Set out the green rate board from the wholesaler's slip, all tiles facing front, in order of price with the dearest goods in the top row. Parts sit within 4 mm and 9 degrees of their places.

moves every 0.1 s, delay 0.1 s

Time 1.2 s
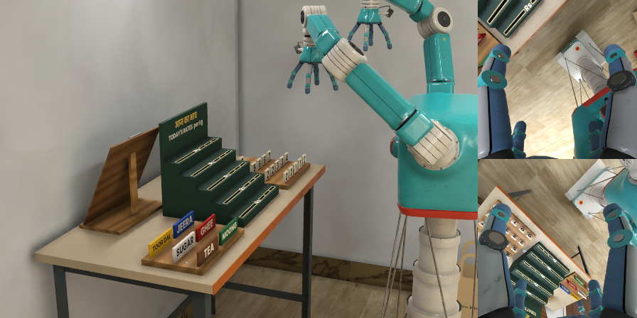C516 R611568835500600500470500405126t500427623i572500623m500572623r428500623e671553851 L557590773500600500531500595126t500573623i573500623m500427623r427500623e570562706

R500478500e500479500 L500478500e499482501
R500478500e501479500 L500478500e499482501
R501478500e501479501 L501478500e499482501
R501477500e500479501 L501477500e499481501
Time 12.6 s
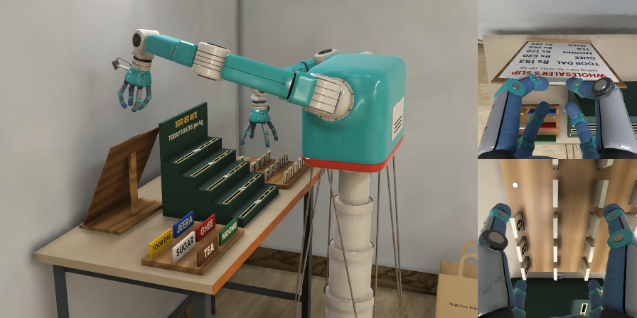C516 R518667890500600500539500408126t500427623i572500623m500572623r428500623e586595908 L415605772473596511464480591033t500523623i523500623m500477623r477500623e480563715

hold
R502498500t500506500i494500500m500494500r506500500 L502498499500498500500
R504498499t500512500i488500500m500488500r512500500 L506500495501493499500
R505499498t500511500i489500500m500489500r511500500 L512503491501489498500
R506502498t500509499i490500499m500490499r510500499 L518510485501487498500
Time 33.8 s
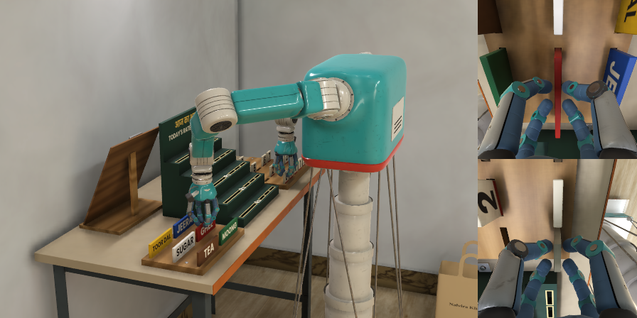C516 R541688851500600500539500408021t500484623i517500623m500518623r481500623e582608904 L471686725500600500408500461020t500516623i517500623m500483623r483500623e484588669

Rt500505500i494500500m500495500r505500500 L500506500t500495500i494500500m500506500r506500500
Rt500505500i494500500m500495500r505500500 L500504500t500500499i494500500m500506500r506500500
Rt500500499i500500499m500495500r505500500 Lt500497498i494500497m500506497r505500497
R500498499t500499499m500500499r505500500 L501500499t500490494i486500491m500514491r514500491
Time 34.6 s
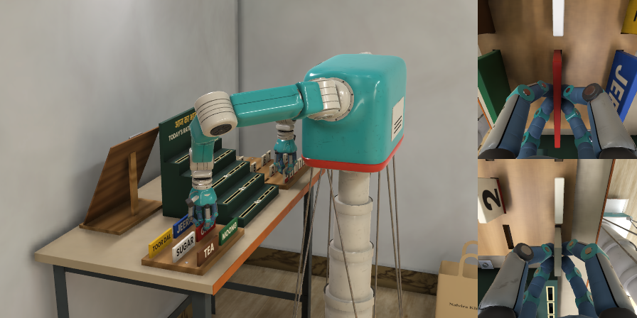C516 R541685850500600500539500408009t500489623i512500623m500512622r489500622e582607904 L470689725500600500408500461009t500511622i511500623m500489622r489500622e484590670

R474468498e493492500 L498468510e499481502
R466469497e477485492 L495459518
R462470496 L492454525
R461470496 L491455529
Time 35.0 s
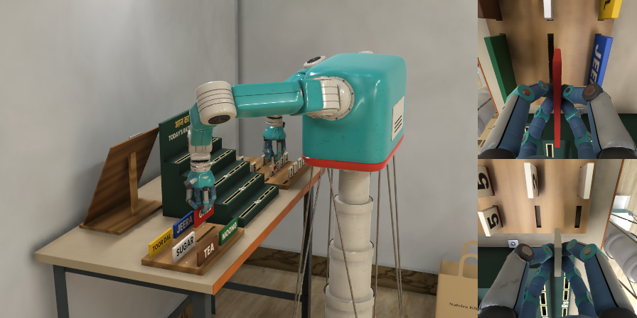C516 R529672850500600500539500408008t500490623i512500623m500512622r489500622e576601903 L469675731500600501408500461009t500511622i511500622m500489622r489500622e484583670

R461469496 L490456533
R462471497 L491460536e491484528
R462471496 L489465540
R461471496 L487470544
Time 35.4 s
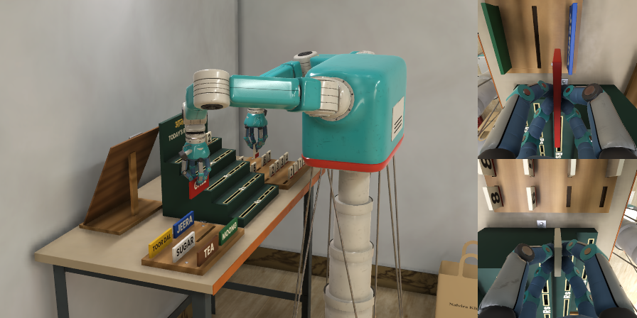C516 R512659848500600500539500408008t500490623i512500623m500512622r489500622e565595898 L465657745500600500408500461009t500511622i511500622m500489622r489500622e481576679

R461471496 L487473545
R461471496 L487474546
R460472496501500501500 L487475547
R460475496 L487477547
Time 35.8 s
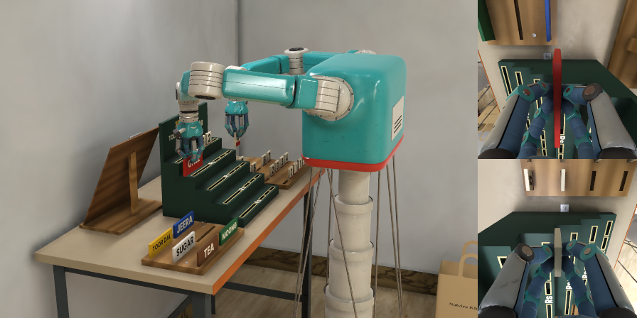C516 R494647847500600499539499408008t500490623i512500623m500512622r489500622e554590890 L459646765501600500408501461009t500511622i511500622m500489622r489500622e478573695

R462481496 L487482545500500501500
R466488496 L488488541
R475495497 L492495531
R485498498 L495499520
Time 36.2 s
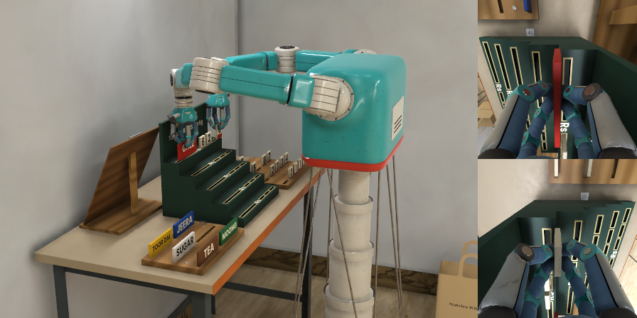C516 R478641845500600500539500408008t500490623i511500623m500511622r489500622e544587879 L454640784500600500408500461009t500511622i511500622m500489622r489500622e478573715

R493499499 L498500509
Ri476499485m501478486
Rm501478486 L501498499
Ri476499485m501478486
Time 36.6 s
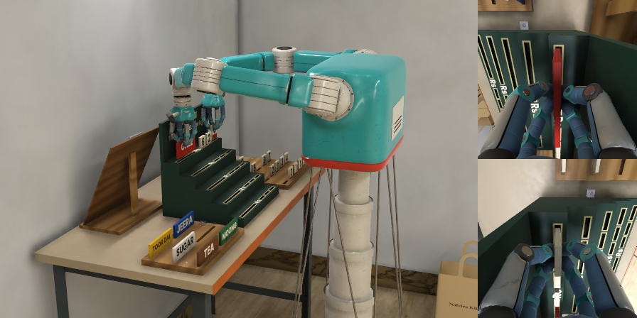C516 R475641845500600500539500408008t500490623i512500623m500512622r489500622e541587875 L453640788500600500408500461009t500511622i511500622m500489622r489500622e479575721

Rm501478486
R501501500m502478486 L500500500
R501502501m502478486r521499487 L500501501
R501502501m502478486r521499487 L500503501
Rm502478486r520499487 L501504500
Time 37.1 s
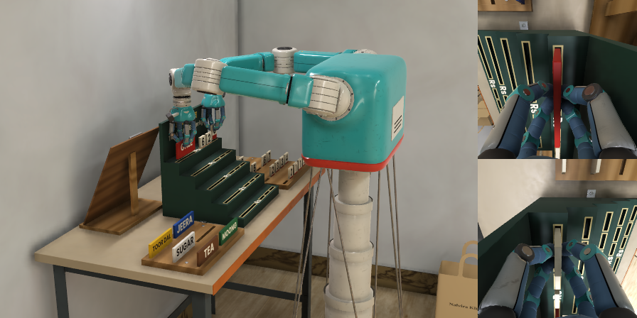C516 R475642845500600500539500408008t500490623i511500623m500512622r489500622e542587875 L453641788500600500408500461009t500511622i511500622m500489622r489500622e479575721

R501500500i476499484m502478485r520499486 L501504499
R501502499i476499484m502478485r520499486 L501504499
R501504499i476499485m502478486r520499487 L501504500
R501505500i476499485m502478486r520499487 L501504500
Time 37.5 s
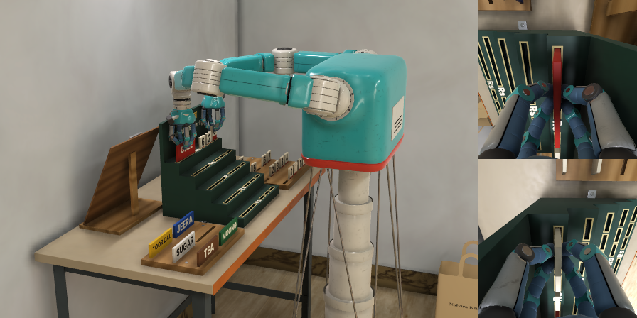C516 R475643845499600500539500408008t500490623i511500623m500512622r489500622e542588875 L452643788500600500408500461009t500511622i511500622m500489622r489500622e478576721

R501504500i476499485m502478486r520499487 L501504499
R501504500i476499485m502478486r520499487 L501504499
R501504500i476499485m502478486r520499487 L501504500
Ri476499485m502478486r520499487
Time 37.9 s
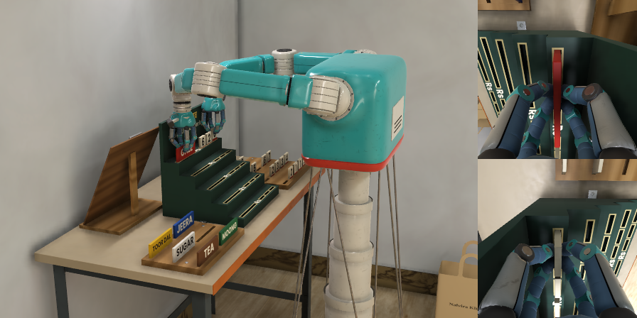C516 R475645845500600500539500408008t500490623i511500623m500512622r489500622e542589875 L452645788500600500408500461009t500511622i511500622m500489622r489500622e478578721

Rt501517489i476499484m502478485r520499486 Lt500486492i478501485r522501485
R501498499t501517489i476499484m502478485r520499486 Li478501485r522501485
Ri476499485m502478486r520499487 Li478501485r522501485
Rt500511494i483499491m502485492r514499492 Lt500491495i485501491m500515491r515501491
Rt500503498i496500498m500496498r503500498 L501498499t500498499i496500498m500504498r504500498
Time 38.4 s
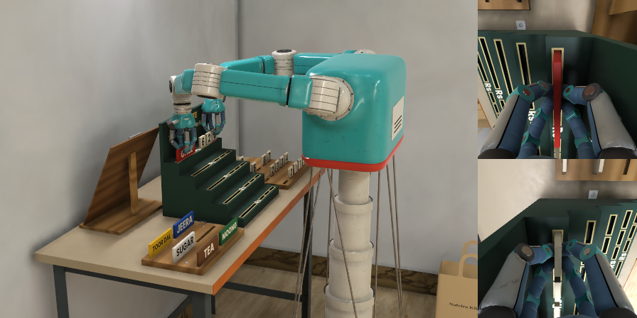C516 R475646845500600500539500408008t500490623i511500623m500512622r489500622e542590875 L452646788500600500408500461009t500511622i511500622m500489622r489500622e478578721

R502498499t500499500i501500500m500501500r499500500 L502498499t500501500i501500500m500499500r499500500
Rt500498500i502500500m500502500r498500500 Lt500502500i502500500m500498500r498500500
Rt500497500i503500500m500503500r497500500 Lt500503500i503500500m500497500r497500500
Rt500494500i505500500m500505500r495500500 Lt500505500i505500500m500495500r494500500
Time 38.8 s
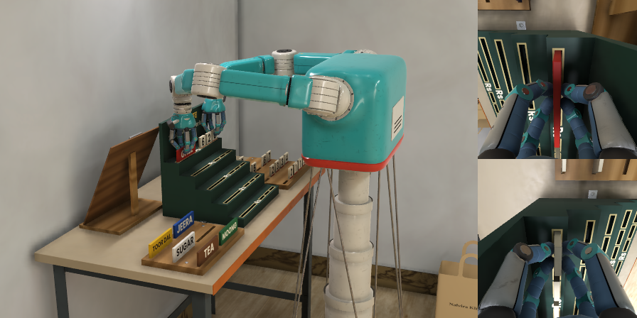C516 R476646845500600500539500408013t500487623i514500624m500514623r487500623e542590875 L453646788500600500408500461013t500513622i513500623m500487623r487500623e478578721

Rt500489499i511500499m500511500r489500500 Lt500510500i510500500m500490500r490500500
Ri508500499m500509500r491500500 Lt500508500i508500500
Rt500495500m500505501r495500501 Lm500495500r495500500
Rm500501500
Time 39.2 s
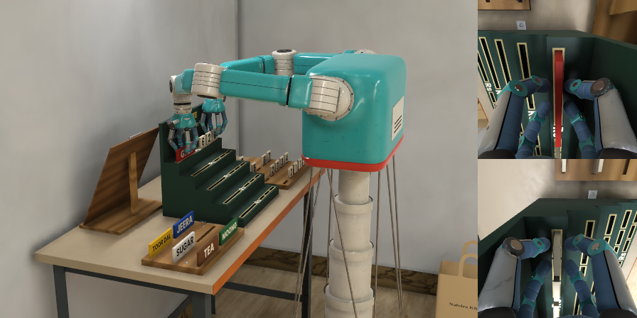C516 R476646845500600500539500408031t500478623i522500623m500522623r479500622e542590875 L453646788500600500408500461030t500522623i521500623m500479623r479500623e478578721

R501496500 L501497500
R501489500 L500490499
R503481502 L501483497
R511478505 L502479492t500500501
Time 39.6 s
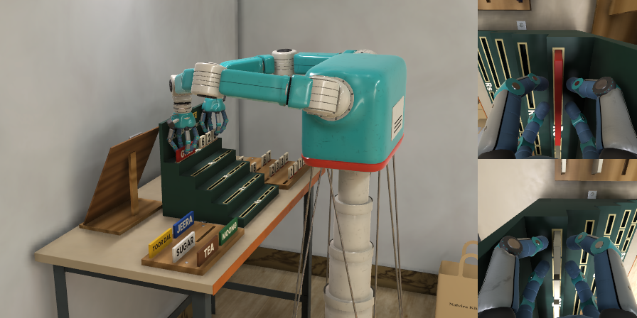C516 R476645845500600500539500408033t500476623i524500623m500523623r477500623e542589875 L453645788500600500408500461033t500523622i523500623m500477623r477500623e478577721

R520482509 L504480484
R531492515 L507486473
R539505519500500499500 L508496463
R541518520 L507508460
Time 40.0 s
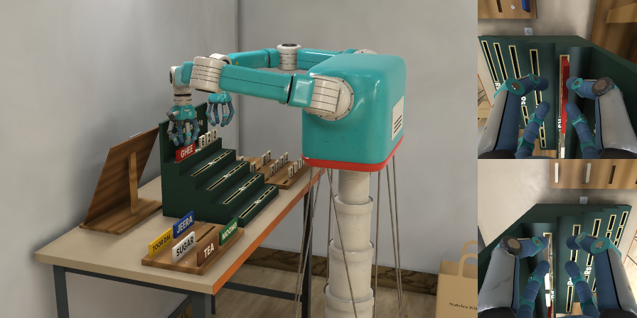C516 R483638849499600500539500408033t500476623i524500623m500523623r477500623e548585883 L454638781500600501408500461033t500523623i523500623m500477623r477500623e478572713

R539527520 L506518463
R538531522 L505527465e501506471
R537531522 L504533466
R537531522 L503535466
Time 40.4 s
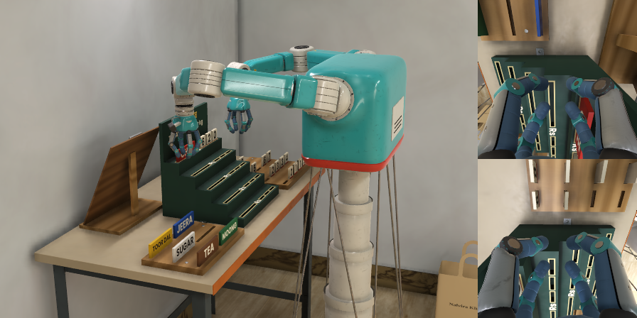C516 R500649858500600500539500408033t500476623i524500623m500523623r477500623e561590896 L456645765500600500408500461033t500523623i523500623m500477623r477500623e478573698

R536531523 L501536466
R536531524 L500536466
R535531525 L499535467
R535531526 L498535467
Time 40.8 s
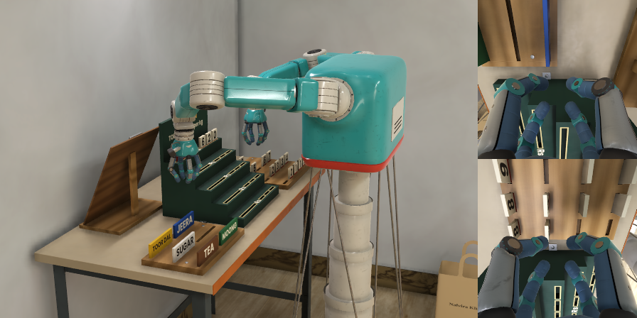C516 R516663868500600500539500408033t500476623i524500623m500523623r477500623e576594904 L456661751500600500408500461033t500523623i523500623m500477623r477500623e478579687

R533530526e531504510 L498534468
R530528525e528502508 L497531471
R525524522 L496526475
R518517516 L497518482
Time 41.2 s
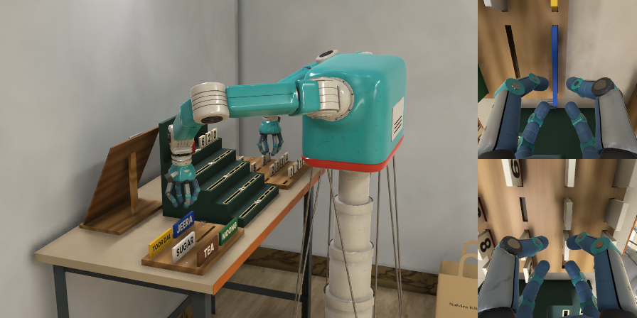C516 R530677879500600500539500408033t500476623i524500623m500523623r477500623e590597909 L454676737500600500408500461033t500523623i523500623m500477623r477500623e480586680

R512510511 L498511489
R506504505 L499504495
hold
hold
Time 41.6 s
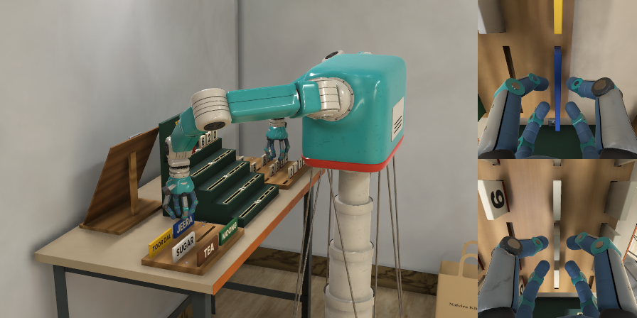C516 R535682884500600500539500408033t500476623i524500623m500523623r477500623e595598910 L453682732500600500408500461033t500523623i523500623m500477623r477500623e481589678

R500505499t500502500i499500500m500499500r502500500
R500511499t500505500i496500500m500496500r506500500
R500513499t500505500
R500511500t500505500i496500500m500496500r506500499
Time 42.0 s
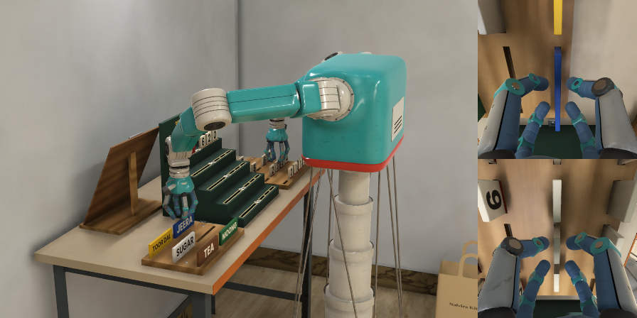C516 R535685884500600500539500408030t500478623i523500623m500522623r479500624e594599909 L453682732500600500408500461033t500523623i523500623m500477623r477500623e481589678

R501507500t500505500i496500500m500496500r506500499
R501504500t500505500i496500500m500496500r506500500
Rt500505500i496500500m500495500
Rt500505500i495500500m500495500r505500500
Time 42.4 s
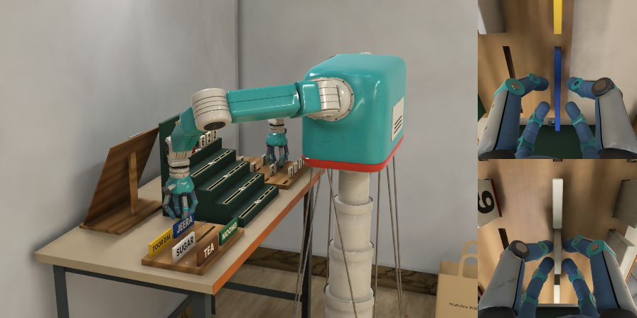C516 R535689884500600500539500408019t500485623i518500623m500517623r486500623e594602909 L453682732500600500408500461033t500523623i523500623m500477623r477500623e481589678

Rt500505500i495500500m500495500r506500500
R501497499t500501500i499500500m500499500r502500500
R501490499t500506496i491500495m500490495r510500494
R499481499t500512492i482500489m500481488r519500487
